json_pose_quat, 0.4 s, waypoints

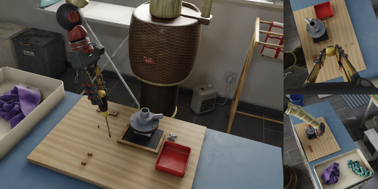R 667 22 198, 5 37 -93, 99 -14 0, 31. Camera 1292 458 759, -74 -33 -59, -44 90 4
{"arm": {"position": [0.667, 0.022, 0.198], "rotation": [0.125, -0.741, -0.645, -0.143], "gripper": 0.031}}

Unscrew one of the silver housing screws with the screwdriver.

{"arm": {"position": [0.665, 0.028, 0.191], "rotation": [0.061, -0.750, -0.655, -0.069], "gripper": 0.000}}
